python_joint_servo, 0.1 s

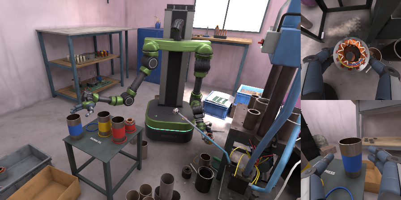R joints 52 30 83 87 -89 25, 646 -602 531, 100 -7 -5, -7 -100 0, 84, tips 0 -51 146, 12 49 147, -12 50 147. L joints -6 -16 127 -16 -70 145, 430 296 271, 10 60 -80, 89 -41 -19, 61, tips 0 40 145, 12 -37 147, -12 -39 146. Torso joints 10. Base. Camera 1541 -83 1119, -89 -7 -45, -10 99 4
right.servo_j([0.911, 0.522, 1.446, 1.523, -1.552, 0.432])
right.gripper.move(0.084)
right.move_thumb(0.000, -0.051, 0.146)
right.move_index(0.012, 0.049, 0.147)
right.move_middle(-0.012, 0.050, 0.147)
left.servo_j([-0.109, -0.287, 2.208, -0.284, -1.225, 2.533])
left.gripper.move(0.061)
left.move_thumb(0.000, 0.040, 0.145)
left.move_index(0.012, -0.037, 0.147)
left.move_middle(-0.012, -0.039, 0.146)
torso.move(0.010)
base.move(0.000, 0.000, 0.000)

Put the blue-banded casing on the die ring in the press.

right.servo_j([0.910, 0.521, 1.447, 1.520, -1.549, 0.434])
right.move_index(0.012, 0.050, 0.147)
left.servo_j([-0.346, -0.258, 2.314, -0.290, -1.382, 2.541])
left.gripper.move(0.046)
left.move_thumb(0.000, 0.003, 0.134)
left.move_index(0.012, -0.007, 0.139)
left.move_middle(-0.012, -0.009, 0.139)
